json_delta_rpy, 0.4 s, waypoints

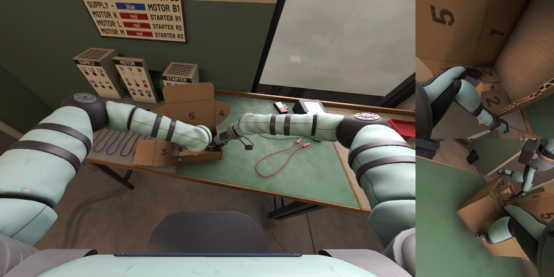R 464 -52 873, 20 4 -98, -11 99 2, 3, tips 12 32 104, 18 48 105, 0 48 105. L 420 142 917, -21 48 -85, -92 -39 1, 81, tips 14 21 97, 18 -100 98, 3 -100 99. Base. Head 0 50. Camera 100 -1 1431, 59 0 -81, 0 -100 0

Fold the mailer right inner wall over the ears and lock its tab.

{"right": {"position": {"x": -0.4, "y": 0.5, "z": -10.8}, "rotation": {"roll": 0.0, "pitch": 0.0, "yaw": -0.1}, "grip": 0.00, "thumb": {"thumb_x": 5.8, "thumb_y": 33.0, "thumb_z": -20.1}, "index": {"index_x": -1.4, "index_y": -21.7, "index_z": -11.7}, "middle": {"middle_x": 3.9, "middle_y": -11.8, "middle_z": -5.8}}, "left": {"position": {"x": -0.3, "y": 1.7, "z": -2.9}, "rotation": {"roll": 0.1, "pitch": 0.8, "yaw": 0.3}, "thumb": {"thumb_x": 1.9, "thumb_y": 0.0, "thumb_z": 0.0}, "index": {"index_x": -16.0, "index_y": 2.4, "index_z": -2.5}, "middle": {"middle_x": 16.9, "middle_y": 5.8, "middle_z": 0.0}}}
